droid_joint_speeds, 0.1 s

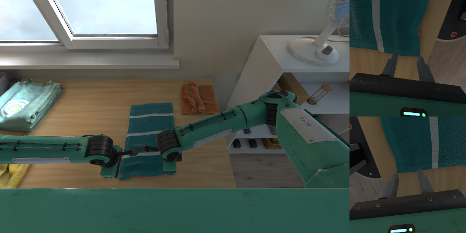R joints 67 15 -106 118 60 -83 17, 332 19 810, 0 0 -100, 100 2 0, 42. L joints 60 60 -103 137 49 -76 -4, 313 235 811, 1 0 -100, -100 -3 -1, 42. Torso joints 674. Base. Head 0 54. Camera 127 2 1455, 58 0 -81, 0 -100 0

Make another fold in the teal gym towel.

[-0.13, 0.02, -0.14, -0.13, -0.19, 0.18, -0.21, 0.62, -0.22, -0.08, -0.06, -0.19, -0.24, 0.14, 0.14, 0.61, 0.001, 0.000, 0.000, 0.00, 0.00, 0.00]
